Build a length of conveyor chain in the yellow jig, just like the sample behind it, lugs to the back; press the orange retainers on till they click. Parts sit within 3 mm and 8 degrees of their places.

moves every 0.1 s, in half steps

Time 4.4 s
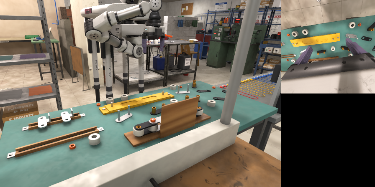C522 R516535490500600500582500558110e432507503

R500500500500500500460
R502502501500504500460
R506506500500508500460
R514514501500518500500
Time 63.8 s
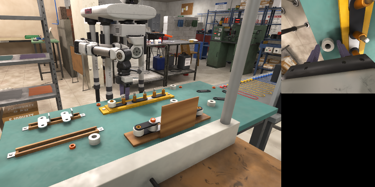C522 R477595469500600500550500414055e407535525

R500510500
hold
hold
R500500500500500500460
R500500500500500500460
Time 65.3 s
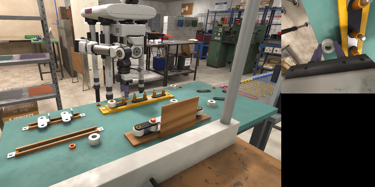C522 R477590469500600500550500414039e407532525

R501420470
R503436449
R504464424
R503486411
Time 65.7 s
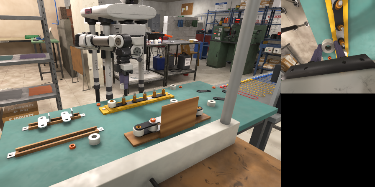C522 R477576458500600500550500414039e411525519

R503500422500500500500
R503506445
R501510470
R501510487
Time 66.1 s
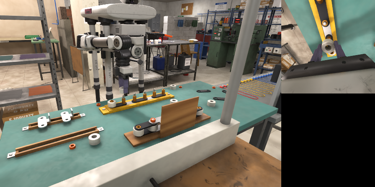C522 R478577447500600501550501414039e416526511

R500506496
hold
hold
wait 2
R500514500
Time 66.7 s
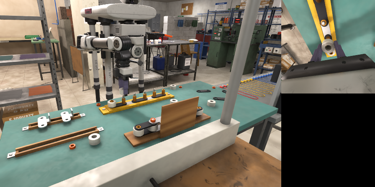C522 R478578446500600500550500414039e417527511

R500528500
R500532500
R499530502
R499534502
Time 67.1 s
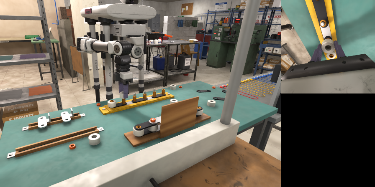C522 R478584446500600500551500414039e416529511

R498540499
R498536499
R500526500
R500514500
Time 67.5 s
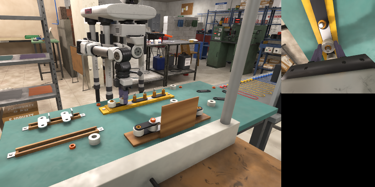C522 R478591446500600500550500414039e416533511

R500504500
hold
hold
hold
R500502500500500500516
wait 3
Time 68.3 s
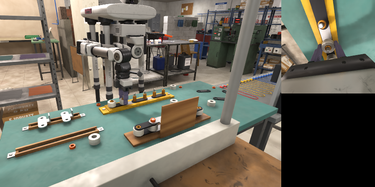C522 R478592446500600500550500414045e415533511

hold
hold
R500492500
R500478500
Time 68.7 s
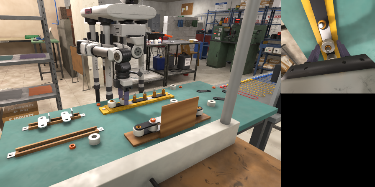C522 R478591446500600500550500414055e415533511

R501456498
R500432494
R500426478
R501436455
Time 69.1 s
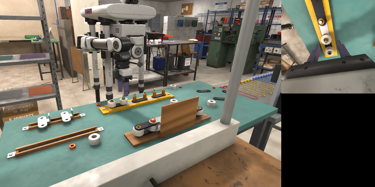C522 R477579444500600500550500414055e417527510

R500456429
R498472409
R498482398
R498486392
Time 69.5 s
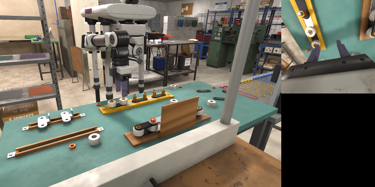C522 R477571423500600501550501414055e427524500

R499494394
R497504400
R498512419
R498516445
